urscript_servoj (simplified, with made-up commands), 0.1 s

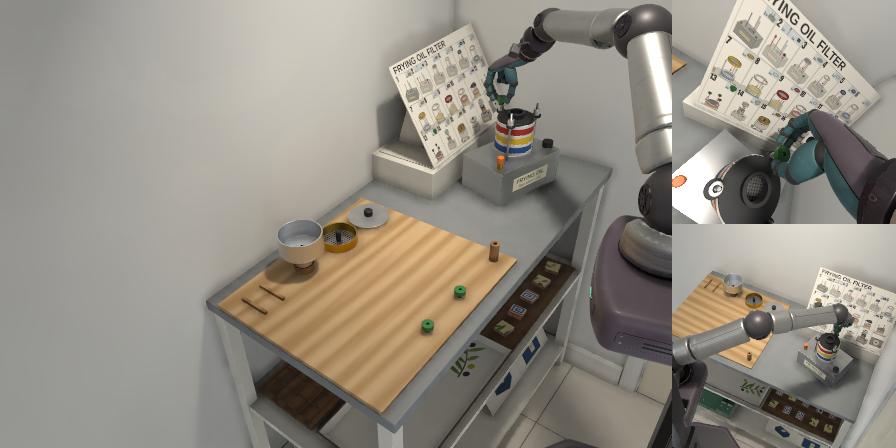R joints 72 64 24 42 2 48 -45, 452 -616 1111, -2 0 -100, 92 -40 -2, 24, tips 15 26 124, 24 66 125, 6 66 125, -10 40 66, -21 39 60. Torso joints 835. Base. Camera 198 854 1769, 39 -71 -59, -90 -42 -8
servoj([1.2642, 1.1216, 0.4226, 0.7379, 0.0420, 0.8314, -0.7829])
rq_move(190)
set_thumb([0.015, 0.026, 0.124])
set_index([0.024, 0.066, 0.125])
set_middle([0.006, 0.066, 0.125])
set_ring([-0.010, 0.040, 0.066])
set_little([-0.021, 0.039, 0.060])
set_torso([0.835])
set_base([0.000, 0.000, 0.0000])

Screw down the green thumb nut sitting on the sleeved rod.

servoj([1.2935, 1.1938, 0.5066, 0.6141, 0.0551, 0.9731, -0.9730])
rq_move(201)
set_index([0.024, 0.062, 0.125])
set_middle([0.006, 0.061, 0.125])
set_base([0.000, 0.000, -0.0005])
